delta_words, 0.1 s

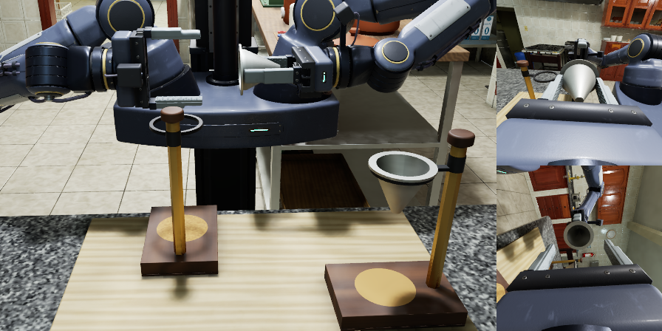R -84 230 831, 100 0 7, 0 -100 0, 96. L 5 232 833, -100 2 -7, -7 2 100, 63. Base. Camera 1271, 0 43 90, 100 -1 0

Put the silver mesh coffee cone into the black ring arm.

R right 0 tipaway 0 L left 12 up 3 away 1 tipaway 1 tipleft 1 close 6 B500500500
